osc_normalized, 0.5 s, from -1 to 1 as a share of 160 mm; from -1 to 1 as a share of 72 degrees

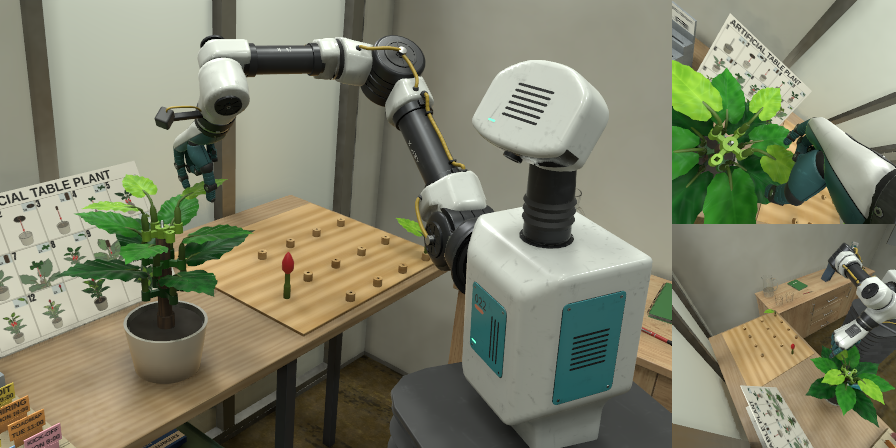R 394 -507 345, -12 0 -99, 37 -93 -4, 45, tips 15 6 124, 15 87 126, 6 43 74, -10 41 64, -22 40 57. Base. Camera 599 717 823, -33 -86 -40, -94 34 6

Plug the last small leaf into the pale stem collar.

[-0.002, 0.006, 0.400, 0.000, 0.000, 0.000, 0.06, 0.000, 0.000, 0.000, 0.000, 0.000, 0.000, 0.000, 0.000, 0.000, 0.000, -0.003, 0.013, 0.000, -0.002, 0.007, 0.000, 0.000, 0.000]
